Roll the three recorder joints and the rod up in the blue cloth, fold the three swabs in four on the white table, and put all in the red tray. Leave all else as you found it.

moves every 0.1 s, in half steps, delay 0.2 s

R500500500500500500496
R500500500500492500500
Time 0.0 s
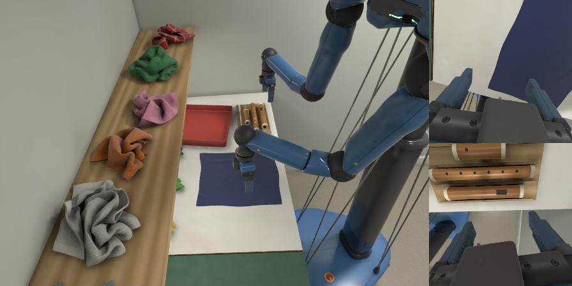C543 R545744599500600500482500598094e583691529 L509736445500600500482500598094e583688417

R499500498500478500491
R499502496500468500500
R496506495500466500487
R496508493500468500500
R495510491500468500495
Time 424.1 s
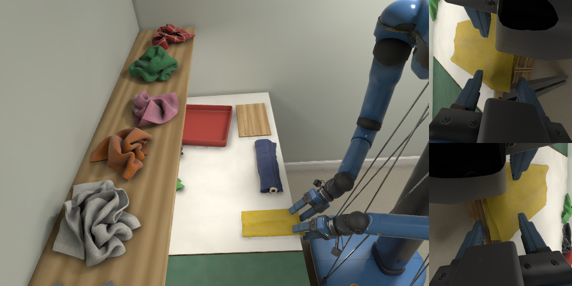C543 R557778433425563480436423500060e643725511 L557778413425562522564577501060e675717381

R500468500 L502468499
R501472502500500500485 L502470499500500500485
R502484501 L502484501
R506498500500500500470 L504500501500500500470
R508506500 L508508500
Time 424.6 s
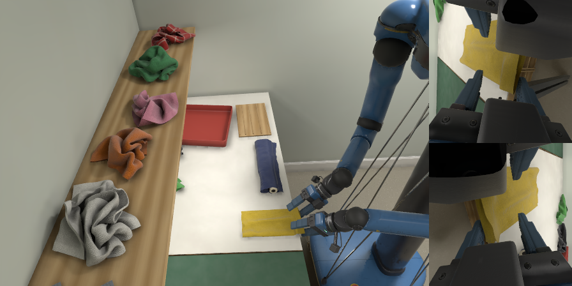C543 R555771433425563480436423500060e643725511 L555771413425562522564577502060e675717382

R510508499500500500469 L511508501500500500481
R512508499 L511506501
R510508499500500500488 L510506499500500500491
R508506500 L508506500
R506504500500500500493 L507506502500500500495
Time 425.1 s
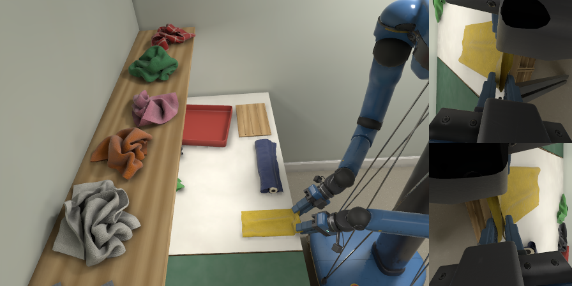C543 R557772433425563480436423500018e644725512 L557772413425562522564577502019e677717381

R506506500 L506506500500500500491
R506506500 L506506500
R504504501
L502502499
hold
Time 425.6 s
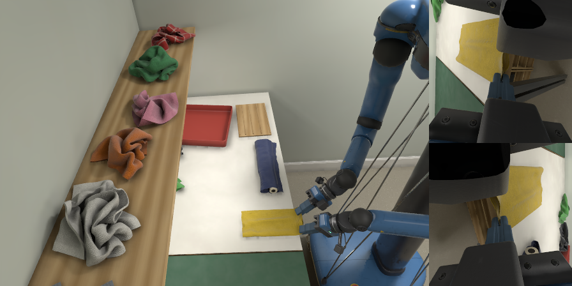C543 R559774433425563480436423499002e644725513 L559774414425562522564577501002e678716380

hold
hold
R496490499500500494500 L496490501500500494500
R492480500500500487500 L492480500500500487500
R487470500500500487500 L487470500500500487500
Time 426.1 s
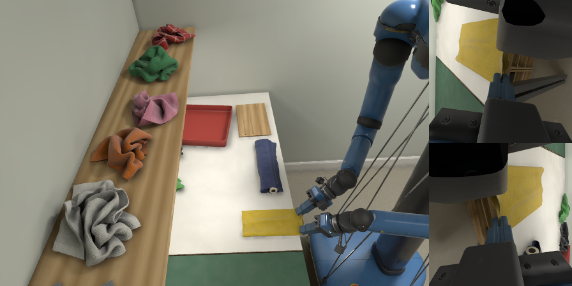C543 R559773433426564480434424499002e644725513 L559773414426564522566575502002e678716380

R485466500500500487500 L485468500500500487500
R485470498501500483500 L485472500501500483500
R487476500500500479500 L485476500500500479500
R485480500500500479500 L485480498500500479500
R485482500500500479500 L485482498500500479500
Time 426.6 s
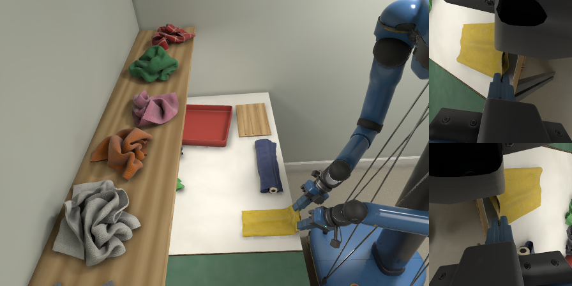C543 R556766433435574480425434499002e643725509 L556766414435573523575566502002e673718383

R485484500500500479500 L485484500500502479500
R485486500502500479500 L485486500501500477500
R485488498501500477500 L484488501501500477500
R483488499501500477500 L484488501500500477500
R484488501501500477500 L485490498499500475500
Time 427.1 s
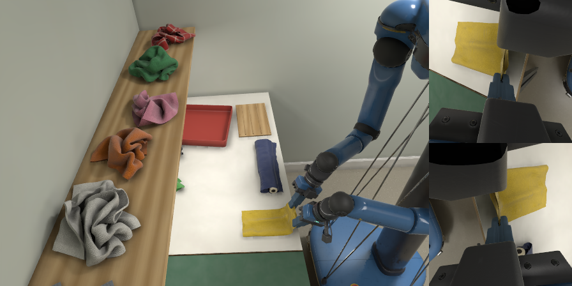C543 R552762433452585480413451499002e637726501 L552762413452584523587549502002e660723387

R485490500501500475500 L485490498501500475500
R489494499501500475500 L487492500501500475500
R492494500500500479500 L492494500500500477500
R496496501500500487500 L496496501500500487500
L500498500501500496500
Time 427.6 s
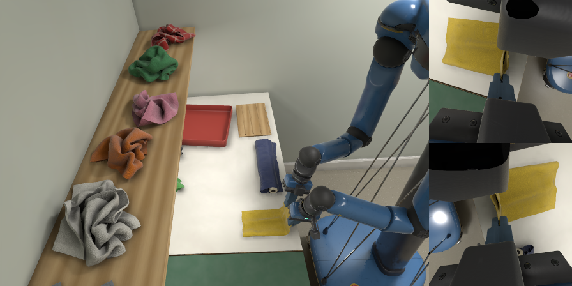C543 R548759433474595480404474498002e624725491 L548759413474594523597526502002e639726391

R502500499
hold
hold
hold
hold
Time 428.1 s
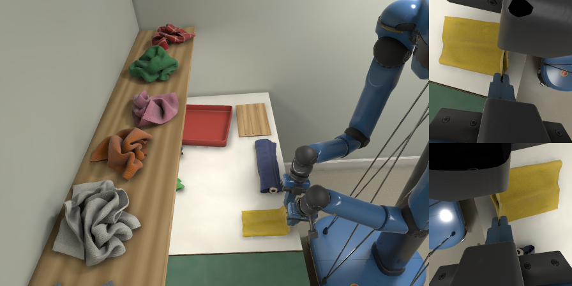C543 R548759433476595480403475498002e623725490 L548759413476594524597524502002e638726391

R500502500
hold
hold
hold
B502500500
B508500500
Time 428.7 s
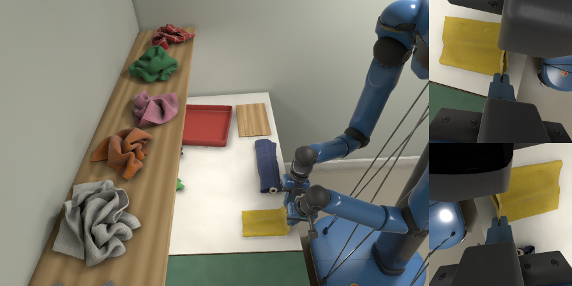C543 R547759433476595480403475498002e624725490 L548759413476594524597524502002e638726391

R498500501 B516500500
B524500500
B530500500
B534500500
B535500500
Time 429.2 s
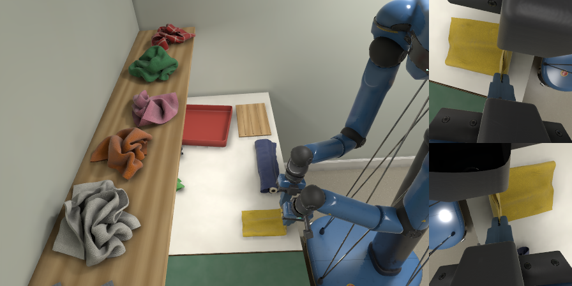C543 R542759433476595480403475498002e617725490 L542758413476594524597525502002e632726391

B533500500
B528500500
B523500500
B516500500
B507500500
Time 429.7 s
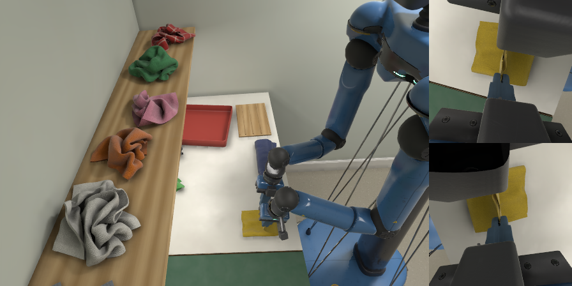C543 R522759432476595480403476498002e599725490 L523759413476594524597524502002e614726390

hold
hold
hold
hold
hold
